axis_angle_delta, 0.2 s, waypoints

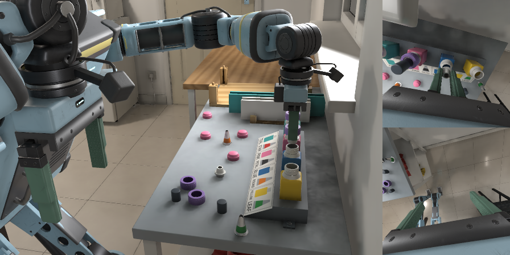R 340 -314 271, 0 0 -100, 0 -100 0, 110. L 613 145 140, 0 -1 -100, -2 -100 1, 19. Base. Camera 581 -666 515, -23 88 -41, 97 23 -5

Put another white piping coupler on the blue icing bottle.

right position: 0.0 0.0 0.0
left position: -0.1 -0.1 -0.5; gripper: 1.1
